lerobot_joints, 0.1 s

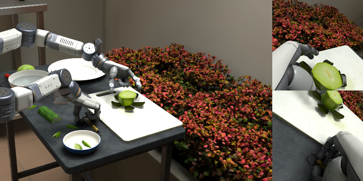R joints 87 -11 -93 67 63 -59 44, 457 216 -3, -1 -1 -100, 74 67 -1, 5, tips 17 32 106, 18 61 108, 6 43 74, -10 40 66, -21 39 60. L joints 89 80 -103 75 145 -25 7, 551 401 64, 42 -70 -57, -86 -51 -1, 95, tips 15 8 124, 23 -102 125, 6 -102 125, -10 -41 66, -21 -39 60. Torso joints 365. Camera 863 -1000 722, -17 89 -42, 98 21 5
{"right_j1.pos": 86.7, "right_j2.pos": -11.1, "right_j3.pos": -93.0, "right_j4.pos": 67.4, "right_j5.pos": 63.4, "right_j6.pos": -58.6, "right_j7.pos": 43.9, "right_grip.pos": 6, "right_thumb_x.pos": 17.2, "right_thumb_y.pos": 31.7, "right_thumb_z.pos": 106.3, "right_index_x.pos": 18.2, "right_index_y.pos": 60.7, "right_index_z.pos": 107.6, "right_middle_x.pos": 6.3, "right_middle_y.pos": 43.2, "right_middle_z.pos": 74.5, "right_ring_x.pos": -9.8, "right_ring_y.pos": 40.4, "right_ring_z.pos": 66.5, "right_little_x.pos": -21.4, "right_little_y.pos": 38.8, "right_little_z.pos": 60.0, "left_j1.pos": 89.4, "left_j2.pos": 80.3, "left_j3.pos": -102.7, "left_j4.pos": 75.2, "left_j5.pos": 145.3, "left_j6.pos": -25.0, "left_j7.pos": 7.2, "left_grip.pos": 99, "left_thumb_x.pos": 14.9, "left_thumb_y.pos": 8.2, "left_thumb_z.pos": 123.9, "left_index_x.pos": 23.4, "left_index_y.pos": -102.0, "left_index_z.pos": 125.2, "left_middle_x.pos": 6.0, "left_middle_y.pos": -101.9, "left_middle_z.pos": 125.3, "left_ring_x.pos": -9.6, "left_ring_y.pos": -40.6, "left_ring_z.pos": 65.7, "left_little_x.pos": -20.9, "left_little_y.pos": -38.7, "left_little_z.pos": 59.9, "t1.pos": 364.9}

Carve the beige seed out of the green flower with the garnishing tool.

{"right_j1.pos": 86.7, "right_j2.pos": -11.1, "right_j3.pos": -92.9, "right_j4.pos": 67.4, "right_j5.pos": 63.4, "right_j6.pos": -58.7, "right_j7.pos": 43.8, "right_grip.pos": 3, "right_thumb_x.pos": 17.2, "right_thumb_y.pos": 33.1, "right_thumb_z.pos": 106.3, "right_index_x.pos": 18.1, "right_index_y.pos": 55.8, "right_index_z.pos": 107.7, "right_middle_x.pos": 6.2, "right_middle_y.pos": 43.3, "right_middle_z.pos": 75.1, "right_ring_x.pos": -9.8, "right_ring_y.pos": 40.4, "right_ring_z.pos": 66.6, "right_little_x.pos": -21.7, "right_little_y.pos": 38.8, "right_little_z.pos": 59.6, "left_j1.pos": 89.2, "left_j2.pos": 79.6, "left_j3.pos": -104.5, "left_j4.pos": 78.2, "left_j5.pos": 142.2, "left_j6.pos": -19.8, "left_j7.pos": 11.6, "left_grip.pos": 99, "left_thumb_x.pos": 14.8, "left_thumb_y.pos": 8.4, "left_thumb_z.pos": 123.9, "left_index_x.pos": 23.5, "left_index_y.pos": -102.0, "left_index_z.pos": 125.2, "left_middle_x.pos": 6.0, "left_middle_y.pos": -101.8, "left_middle_z.pos": 125.2, "left_ring_x.pos": -9.6, "left_ring_y.pos": -40.8, "left_ring_z.pos": 65.3, "left_little_x.pos": -20.6, "left_little_y.pos": -38.7, "left_little_z.pos": 60.0, "t1.pos": 365.0}
